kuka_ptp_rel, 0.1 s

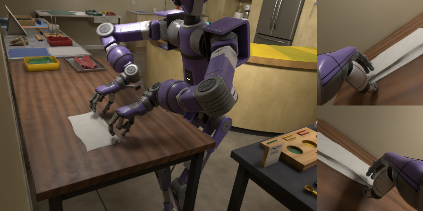R joints 103 40 -124 131 0 -85 115, 444 -101 907, 35 0 -94, 94 1 35, 32, tips 15 23 124, 24 70 125, 6 70 126, -10 40 66. L joints 90 46 -111 132 -4 -86 105, 443 109 906, 36 0 -93, -93 -1 -36, 33, tips 15 -23 124, 24 -70 126, 7 -71 125, -10 -41 66. Torso joints 469. Base. Camera 780 883 1409, -50 -76 -41, -85 52 8

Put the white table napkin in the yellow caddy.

R: PTP_REL {A1 -0.35, A2 0.07, A3 -0.06, A4 0.68, A5 -0.38, A6 -0.77, A7 0.03}
R: GRIP(32.2)
L: PTP_REL {A1 -0.40, A2 0.08, A3 -0.09, A4 0.67, A5 -0.46, A6 -0.70, A7 0.02}
L: GRIP(32.4)
